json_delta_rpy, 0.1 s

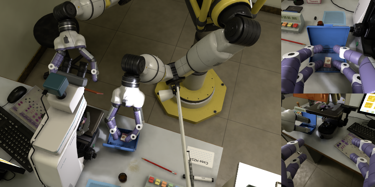R 800 338 141, 0 85 -53, 100 0 0, 158, tips 29 -92 235, 29 92 234, -29 92 234, -29 -92 235. L 617 624 50, 28 69 -67, 93 -38 0, 31, tips 29 28 234, 29 -28 234, -29 -29 235, -29 29 235. Camera 618 1141 1274, -9 -51 -86, -98 18 -1

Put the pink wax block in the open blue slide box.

{"right": {"grip": 0.79}, "left": {"position": {"x": -1.9, "y": -5.3, "z": 0.0}}}
